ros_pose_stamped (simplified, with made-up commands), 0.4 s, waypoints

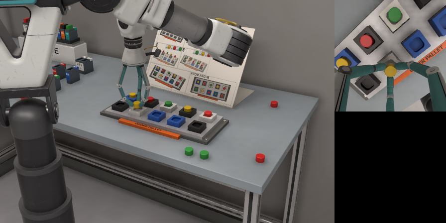R 357 -279 63, 0 -1 -100, -95 31 0, 21, tips 0 -16 199, 14 9 200, -16 9 199. Base. Camera -938 -255 675, 89 -9 -45, -11 -99 -2
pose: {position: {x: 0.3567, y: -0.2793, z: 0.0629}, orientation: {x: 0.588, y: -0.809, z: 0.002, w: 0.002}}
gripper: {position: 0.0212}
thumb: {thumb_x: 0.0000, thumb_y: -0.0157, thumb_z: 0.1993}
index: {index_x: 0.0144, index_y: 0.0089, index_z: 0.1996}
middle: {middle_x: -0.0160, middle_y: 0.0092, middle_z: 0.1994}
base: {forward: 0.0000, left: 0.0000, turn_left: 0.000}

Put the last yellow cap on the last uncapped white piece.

pose: {position: {x: 0.3565, y: -0.2814, z: 0.0544}, orientation: {x: 0.588, y: -0.809, z: 0.002, w: 0.002}}
gripper: {position: 0.0064}
thumb: {thumb_x: 0.0000, thumb_y: -0.0078, thumb_z: 0.1972}
index: {index_x: 0.0041, index_y: 0.0027, index_z: 0.1957}
middle: {middle_x: -0.0051, middle_y: 0.0032, middle_z: 0.1955}
base: {forward: -0.0002, left: 0.0000, turn_left: 0.000}
